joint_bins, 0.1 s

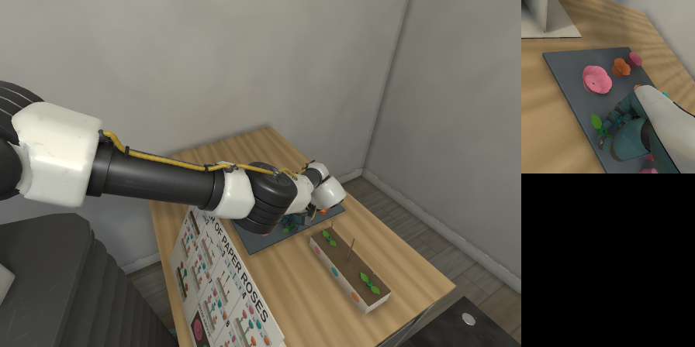R joints -5 57 45 110 -66 -103, 227 -604 24, 0 0 -100, 74 67 0, 2, tips 15 35 124, 16 60 126, 6 44 73, -10 40 65, -21 39 59. Torso joints 449. Base. Camera -268 -396 697, 75 -18 -63, -27 -96 -5

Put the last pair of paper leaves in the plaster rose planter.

128 128 128 128 128 128 0 128 128 128 128 128 128 128 128 128 128 128 128 128 128 127 128 128 128 128
